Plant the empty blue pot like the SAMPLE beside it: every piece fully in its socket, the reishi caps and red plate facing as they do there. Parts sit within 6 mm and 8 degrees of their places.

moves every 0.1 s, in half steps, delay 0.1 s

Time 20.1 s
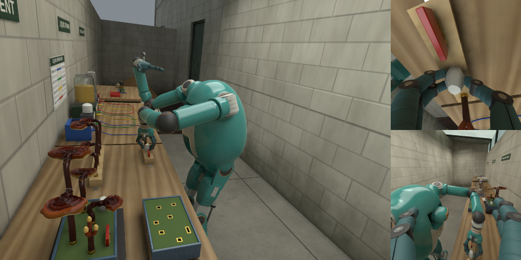C519 R434533620555507417416498445126t500425646i512574647m488574647e428599665 L441640572502595531400500505026t500521645i512477647m488480647e476575489

L500456500
L502446497
L504438481
L507436463
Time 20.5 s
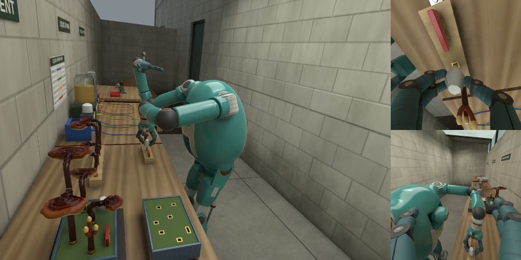C519 R434533620555507417416498445126t500425646i512574647m488574647e428599665 L441632572502595531400500505026t500521645i512477646m488480647e476570488

L515442442
L521454422
L526468409500498500500
L530482402
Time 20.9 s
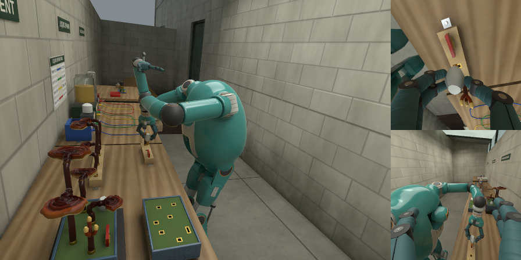C519 R434533620555507417416498445126t500425646i512574647m488574647e428599665 L444619560502595531400500505026t500521645i512477646m488480647e483563478

L531492400e578482436
L533498401
L534502402
L537502402
